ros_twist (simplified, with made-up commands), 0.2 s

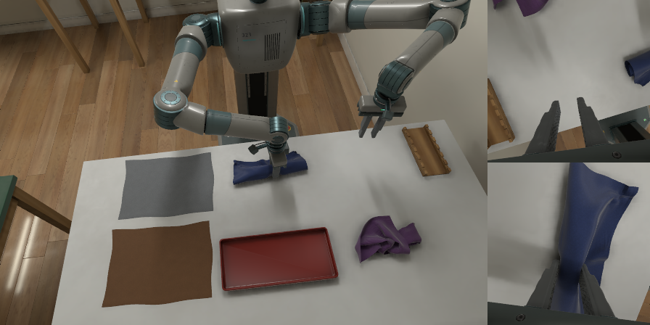R 563 -10 885, 0 -1 -100, -100 -9 0, 34. L 556 312 1052, 0 0 -100, -18 -98 0, 31. Base. Camera 1136 -133 1934, -51 1 -86, 11 99 -6

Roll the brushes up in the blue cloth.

right_twist: {linear: {x: 0.015, y: -0.005, z: 0.044}, angular: {x: 0.03, y: 0.02, z: -0.04}}
right_gripper: {position: 0.030}
left_twist: {linear: {x: 0.000, y: 0.000, z: 0.000}, angular: {x: 0.00, y: 0.00, z: 0.00}}
left_gripper: {position: 0.031}
cmd_vel: {linear: {x: 0.000, y: 0.000}, angular: {z: 0.00}}
